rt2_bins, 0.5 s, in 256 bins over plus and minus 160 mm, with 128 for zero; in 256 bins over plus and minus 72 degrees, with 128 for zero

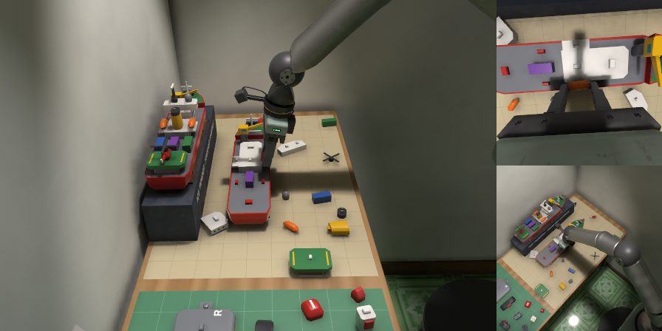R 676 -48 81, 22 -3 -98, 2 -100 4, 41. Camera 660 850 649, 6 -83 -55, -100 -3 -6

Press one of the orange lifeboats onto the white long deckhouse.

0 128 128 143 128 128 128 179
